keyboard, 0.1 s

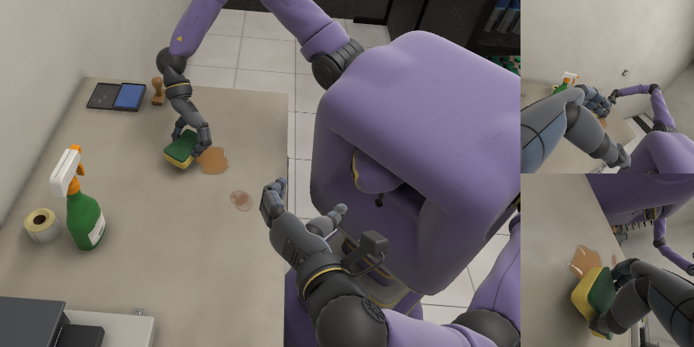R -138 750 739, -29 84 -46, 85 0 -53, 49, tips 17 7 106, 26 72 107, 7 72 107. L 95 463 359, 37 31 88, 92 -1 -39, 74, tips 17 5 106, 26 -85 107, 7 -85 107. Camera 797, 4 75 66, 100 -6 0

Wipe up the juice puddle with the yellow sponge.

R> f7 w1 x15
